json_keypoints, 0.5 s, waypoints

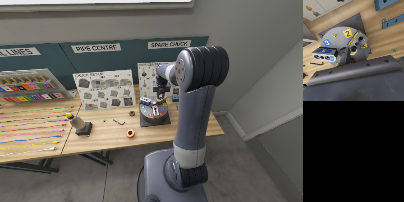R 502 38 153, -1 0 -100, -7 -100 0, 24. Base. Head -5 50. Camera 18 147 699, 64 -6 -77, -9 -100 0
{"arm": {"points": [503.4, 38.1, 273.1, 504.0, 60.0, 153.1, 500.8, 16.5, 153.1]}, "base": [0.0, 0.0, 0.000], "head": [-0.088, 0.874]}

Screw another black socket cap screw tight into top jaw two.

{"arm": {"points": [503.6, 38.3, 273.5, 483.3, 48.7, 153.7, 521.9, 28.4, 153.3]}, "base": [0.1, 0.0, 0.000]}
